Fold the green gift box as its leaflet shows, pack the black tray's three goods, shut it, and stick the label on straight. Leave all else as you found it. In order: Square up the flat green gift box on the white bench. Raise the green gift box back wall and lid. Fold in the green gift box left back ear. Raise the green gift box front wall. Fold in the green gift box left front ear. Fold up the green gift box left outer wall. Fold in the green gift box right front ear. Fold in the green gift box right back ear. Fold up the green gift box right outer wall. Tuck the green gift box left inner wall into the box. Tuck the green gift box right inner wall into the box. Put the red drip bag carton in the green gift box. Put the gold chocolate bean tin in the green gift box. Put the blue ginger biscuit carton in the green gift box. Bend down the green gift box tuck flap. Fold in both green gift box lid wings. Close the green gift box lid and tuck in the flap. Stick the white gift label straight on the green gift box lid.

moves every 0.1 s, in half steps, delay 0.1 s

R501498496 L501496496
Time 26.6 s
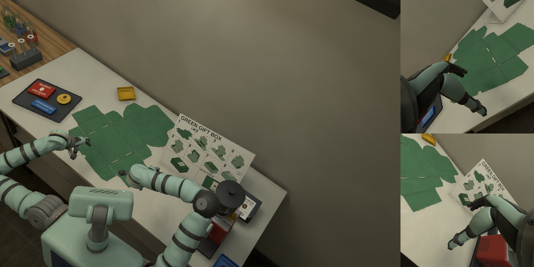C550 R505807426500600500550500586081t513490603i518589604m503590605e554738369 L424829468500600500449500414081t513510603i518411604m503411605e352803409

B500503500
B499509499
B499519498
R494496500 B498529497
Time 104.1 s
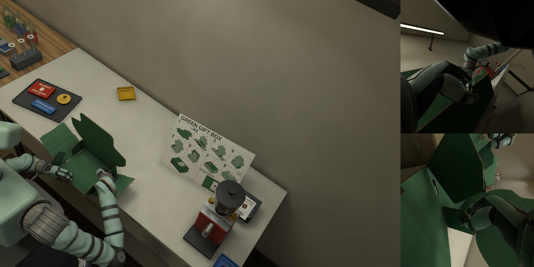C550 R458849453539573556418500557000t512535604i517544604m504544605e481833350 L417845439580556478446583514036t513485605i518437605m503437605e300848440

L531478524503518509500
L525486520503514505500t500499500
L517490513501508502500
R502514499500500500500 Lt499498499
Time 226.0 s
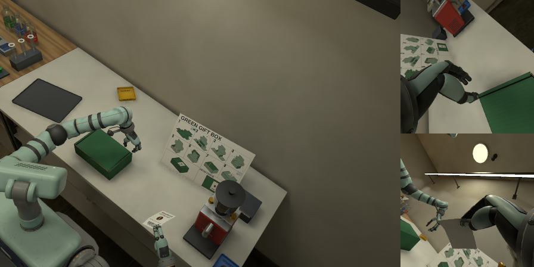C550 R510801374469534589489406532000t511535604i514543605m504545605e484839282 L472822479477597508409476534031t513482605i518439605m504439606e395795465

B492561499
B493557499
B494552500
B494546500
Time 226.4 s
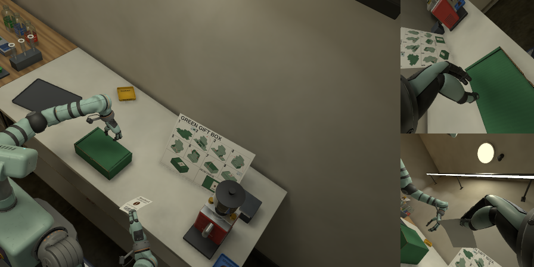C550 R487801386469534589489406532000t511535604i515542605m504545605e461839294 L449822492478597508409476534031t513482605i518439605m504439606e373795477

B495541500
B496534500
B497527500
B497520499
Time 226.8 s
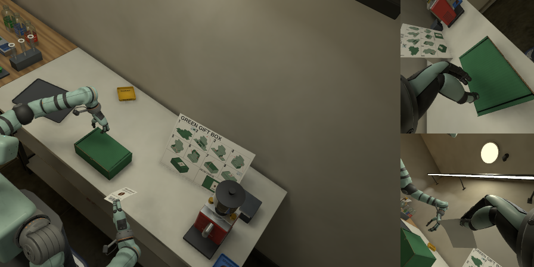C550 R473801394469535589488406533000t511535604i515542605m504545605e447839302 L435822499478597508409476534031t513482605i518439605m504439606e359795485

B498512499
hold
hold
hold
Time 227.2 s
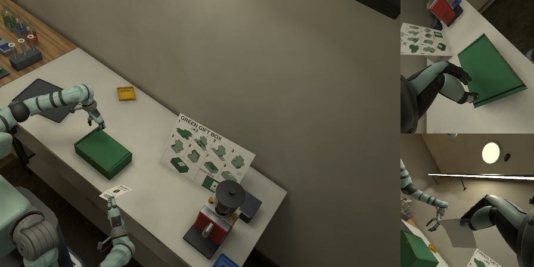C550 R471801395469534589489406532000t511535604i515542605m504545605e444839303 L433822500477597508409476534031t513482605i518439605m504439606e357795486

hold
hold
hold
R491502524499500504500
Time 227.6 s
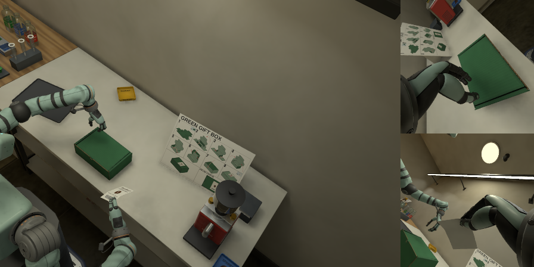C550 R471801395469534589489406532000t511535604i515542605m504545605e444839303 L433822500477597508409476534031t513482605i518439605m504439606e357795486

R487508552498502508500
R483514578497502510500
R478518596496502513500
R475520607495504515500
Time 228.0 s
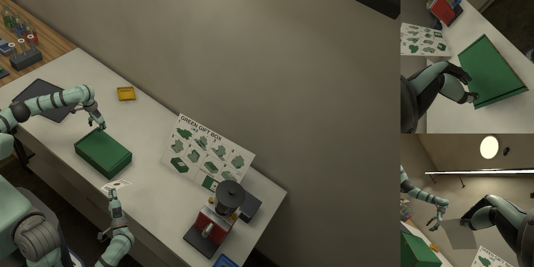C550 R468805411467533588497406534000t511535604i515542605m504545605e448844312 L434822500477597509409476534031t513482605i518439605m504439606e357795486

R474520611495504515500
R474520611495504515500
R472522610495504515500
R474522611495504515500
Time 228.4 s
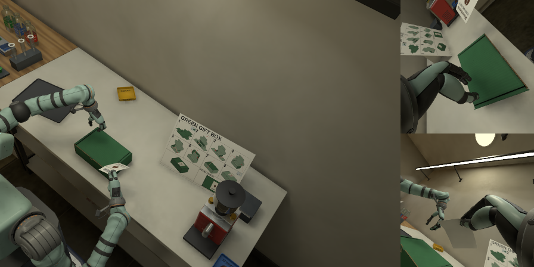C550 R463810436465532588509408537000t511535604i515542605m504545605e451848329 L433822500477597509409476534031t513482605i518439605m504439606e357795486

R474522611495504515500
R474522611495506515500
R474520609495506515500
R477518600495504515500
